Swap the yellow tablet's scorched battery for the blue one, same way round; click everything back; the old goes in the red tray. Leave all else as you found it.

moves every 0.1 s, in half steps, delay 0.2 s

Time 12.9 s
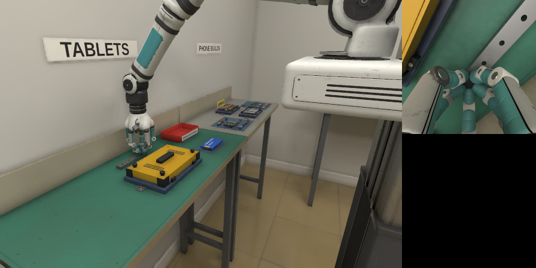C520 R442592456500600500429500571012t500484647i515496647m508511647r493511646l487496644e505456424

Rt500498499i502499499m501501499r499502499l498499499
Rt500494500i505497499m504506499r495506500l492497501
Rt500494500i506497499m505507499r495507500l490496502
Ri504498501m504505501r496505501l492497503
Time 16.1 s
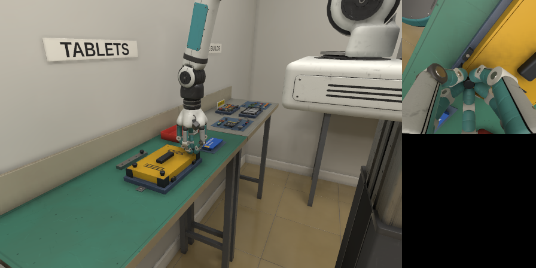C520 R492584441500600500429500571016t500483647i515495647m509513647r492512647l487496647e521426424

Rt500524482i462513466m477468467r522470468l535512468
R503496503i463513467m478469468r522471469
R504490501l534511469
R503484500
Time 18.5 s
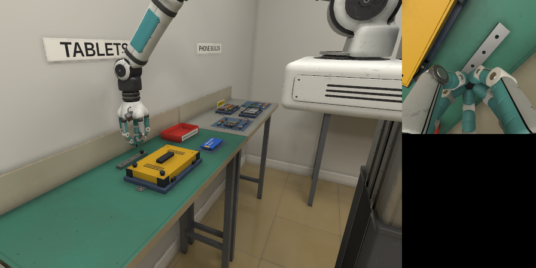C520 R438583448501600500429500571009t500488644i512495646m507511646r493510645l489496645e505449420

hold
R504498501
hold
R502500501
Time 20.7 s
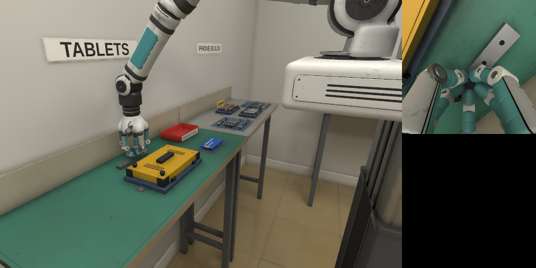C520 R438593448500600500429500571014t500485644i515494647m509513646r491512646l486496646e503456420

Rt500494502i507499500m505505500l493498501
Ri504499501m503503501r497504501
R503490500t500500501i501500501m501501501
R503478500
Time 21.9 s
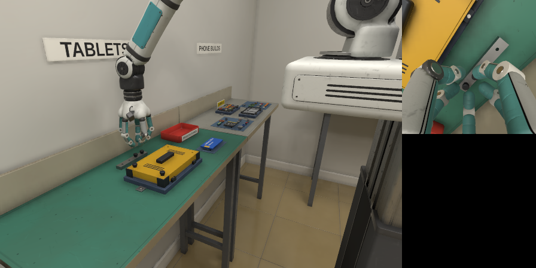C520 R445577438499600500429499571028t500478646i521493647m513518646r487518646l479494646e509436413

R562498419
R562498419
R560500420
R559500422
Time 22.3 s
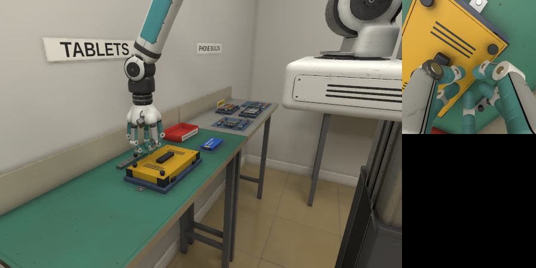C520 R458577420500600501429499571028t500478646i521493647m513518646r487518646l479494646e512427404

R551508431
R540516447
R526526470
R512528489
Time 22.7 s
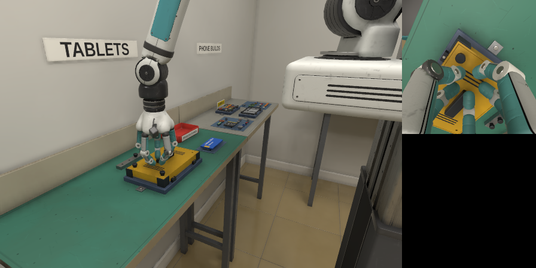C520 R469578404500600501429499571028t500478646i521493647m513518646r487518646l479494646e513424397

R506524500t500502501i497501500m498498500r501498501l502500501
R502514501t500504501i495502500m497496500r502497501l504501501
R502508501t500504500m497496500r503496500
Rt500506500i495502500m497496500r503495500l506502500
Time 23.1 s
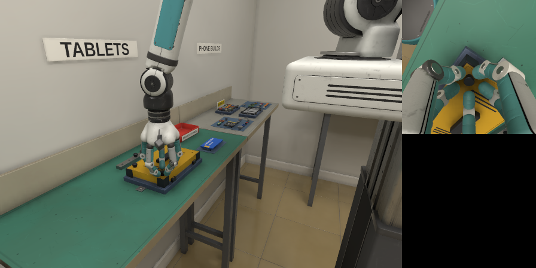C520 R471584401500600500429500571025t500480647i519494647m512516647r488517647l480494647e510427396

Rt500501500i495502500m497496500r503495500l506502500
Rt500499500i495502500m497496500r503496500l506502500
Ri499500500m497496500r504495500l506502500
Ri500500499m499499500r504495500l501500500
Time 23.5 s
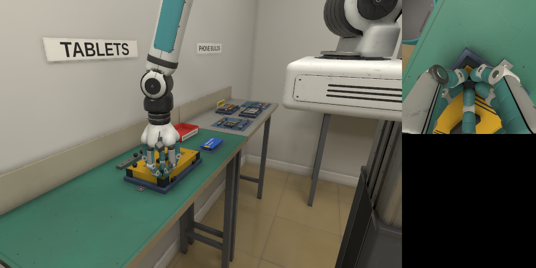C520 R471584401500600500429500571015t500484647i515495648m509512647r491512647l486496647e510428396

R503502500t500507497i489504493m494492494r506493494l510503494
Rt500518490i474509482m485480483r514481482l523508482
Rt500526483i463512470m479471470r521472469l535512469
R503498500t500526482i462512467m478469467r522470467l536512467
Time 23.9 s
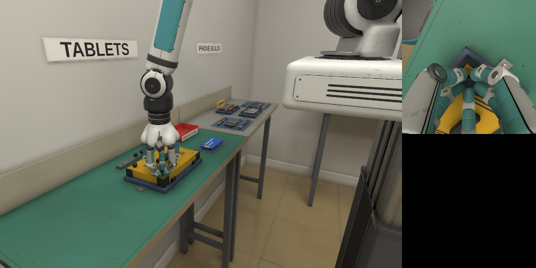C520 R471585402500600500430500571010t500486646i514496647m508510646r493509646l488496647e510428396

R503492500t500525482
R503488500
R502482501
R502476501
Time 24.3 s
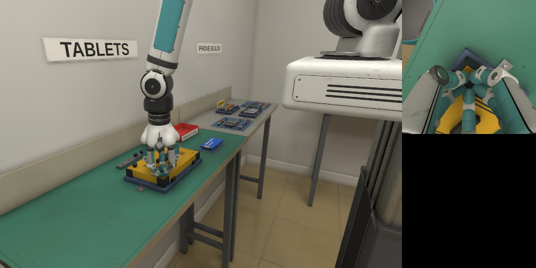C520 R471585401500600500429500571009t500487645i513497646m507510646r493509646l489496646e510428396

R503472500
R502470501t500522484i464510471m480472471r520473472l533511471
R500470503i465510471m480472472r520474473l533511472
R489470516
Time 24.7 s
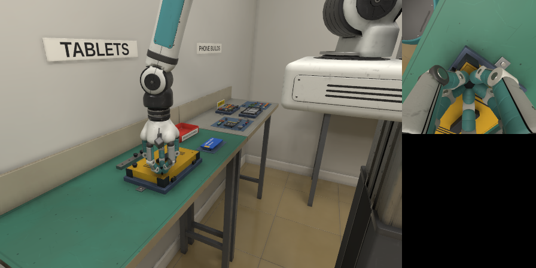C520 R471580401500600500429499571008t500487645i513497646m507510646r493509646l489496646e513424396

R471474533
R454482553t500517489i470508478m484477479r516479480l527509479
R441492566i471507479
R435498573
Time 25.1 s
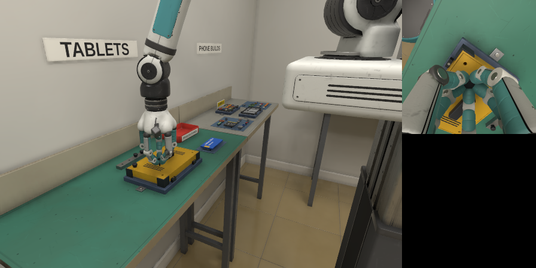C520 R465575408500600500429500571009t500487645i513497646m507510646r493509646l489496646e514423399

R433498572i470508478
R433498572
R435498573
R436502572
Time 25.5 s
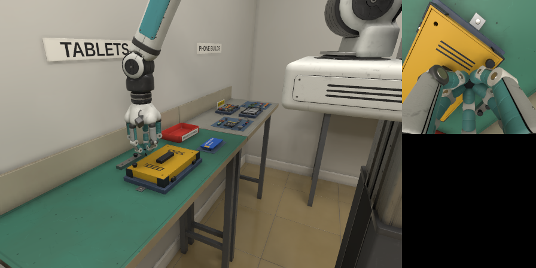C520 R452575421500600500429500571009t500486645i513496646m507510646r493509646l489496646e510431407

R437508570
R448522558
R465542541
R482548521t500520486i467509474m482474475r518477477l530511475
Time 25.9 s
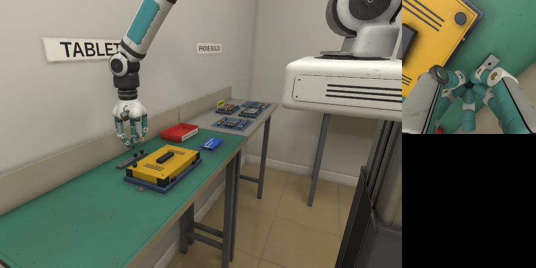C520 R437577438500600500429500571009t500486645i513496646m507510646r493509646l489496646e506443414

R493540508t500519488i468508476m483476478r517478480l528510478
R502522501t500518488i469508477m483477479r516479481l527510479
R503508500i470508478
hold
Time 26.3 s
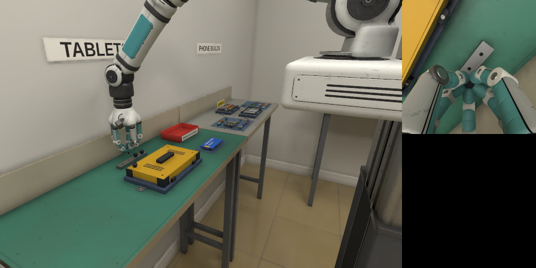C520 R434585441500600500429500571009t500487645i513496646m507510646r493509646l489497646e503451416

hold
hold
R504508501
R504518501
R503524500
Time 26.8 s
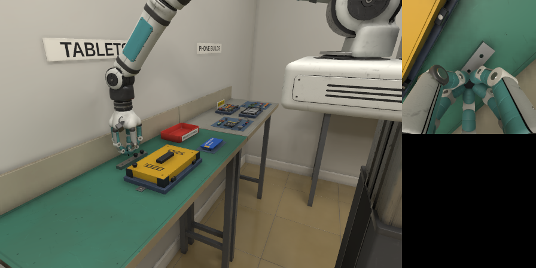C520 R434587441500600500429500571009t500486645i513496646m507510646r493509646l489497646e503452416

R502522501
R503516500
R503508500i470508477r516480481
R503504500
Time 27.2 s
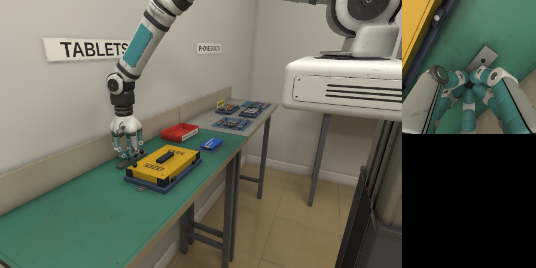C520 R434592441500600500429500571009t500486645i513496646m507510646r493509646l489497646e502456416

hold
hold
hold
Rt500509495i483504490m491487491r509489492l514505491
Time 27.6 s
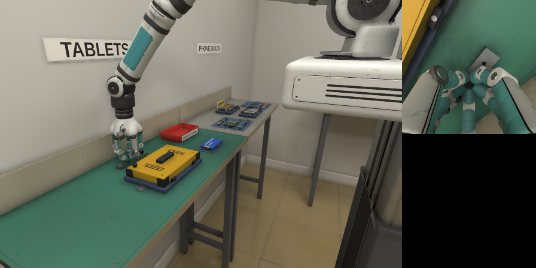C520 R434593441500600500429500571010t500486645i514496647m507511646r493510646l488496646e502456416

Rt500499500i499500500m500499500r500499500l501500500
Ri501500500m500501500r500501500l499500500
Rr500500499
Rt500500499i500500499m500500499r500500499l500500499
Rt500499499i501500499m500500499r500500499l500500499
Rt500495499i505498499m503504499r497504499l496499499
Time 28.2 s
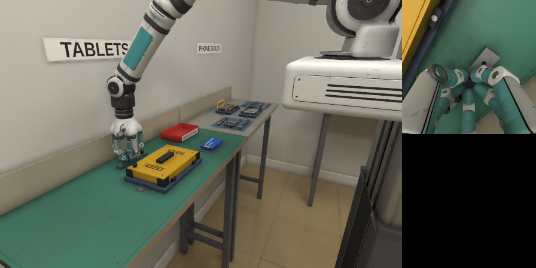C520 R434593441500600500429500571014t500484645i516496647m508512647r492511646l486496647e502456416

Rt500493501i507497500m505506500r495507500l492497500
Ri505497500
Rt500498502i502499501l495498501
R502490501m501501500
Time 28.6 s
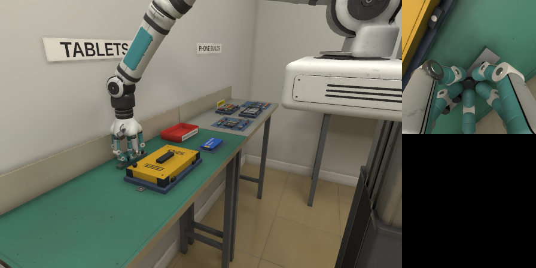C520 R434593441500600500429500571027t500478646i521493646m513518646r487517646l480493646e502456416

R502476501
R504454498
R508432491
R519430472
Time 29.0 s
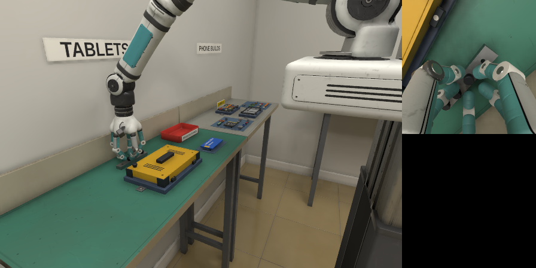C520 R434586440500600500429500571028t500478647i521493647m513518646r487518646l479493647e503453416

R531450445
R541474422
R547490408
R547502414
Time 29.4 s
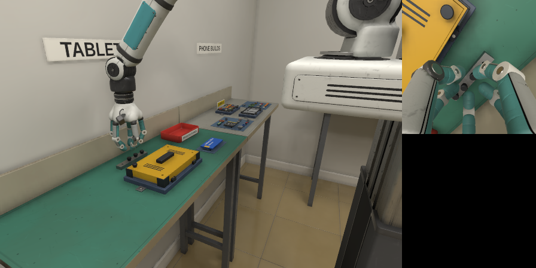C520 R440577430500600500429499571028t500478647i521493647m513518646r487518646l479493647e506439409

R539514430
R526524454
R513528479
R505526497t500504500i496501500m499498500r502498500l504501500
